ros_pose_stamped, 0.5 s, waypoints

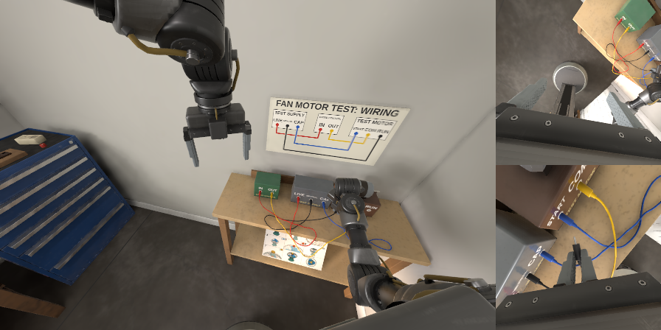R 488 -539 89, 9 -24 -97, -94 -33 0, 11. L 456 -27 525, 0 0 -100, 0 -100 0, 110. Camera 132 -19 771, 74 -17 -65, -22 -98 0
right_pose: {position: {x: 0.4875, y: -0.5394, z: 0.0889}, orientation: {x: 0.809, y: -0.573, z: 0.107, w: 0.074}}
right_gripper: {position: 0.0114}
left_pose: {position: {x: 0.4563, y: -0.0267, z: 0.5250}, orientation: {x: -1.000, y: 0.000, z: 0.000, w: 0.000}}
left_gripper: {position: 0.1100}

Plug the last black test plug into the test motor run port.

right_pose: {position: {x: 0.4281, y: -0.6533, z: 0.0819}, orientation: {x: 0.911, y: -0.391, z: 0.123, w: 0.054}}
right_gripper: {position: 0.0004}
left_pose: {position: {x: 0.4567, y: -0.0265, z: 0.5248}, orientation: {x: -1.000, y: 0.000, z: 0.000, w: 0.000}}
